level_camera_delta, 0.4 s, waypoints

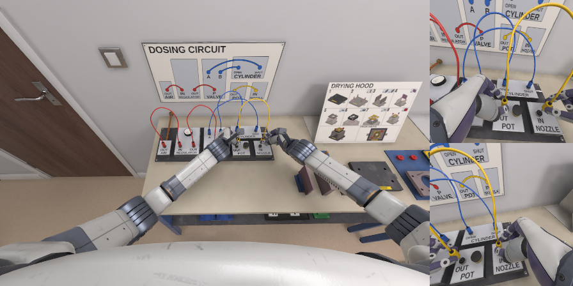R 224 658 479, -59 76 27, 43 1 91, 2, tips 15 36 124, 15 61 126, 7 44 66, -10 42 59, -21 41 54. L 103 660 480, 62 75 22, 34 0 -94, 3, tips 16 -33 124, 16 -59 126, 7 -44 66, -10 -42 59, -22 -40 53. Base. Head 0 55. Camera 754, 0 82 57, 100 0 0

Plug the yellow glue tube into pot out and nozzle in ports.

R500507500502500498498t500506498i501493498m500500500r500500499l500500500 L499507500501500503497t501494499i501507498m500499500r500500500l500500500 B500500500
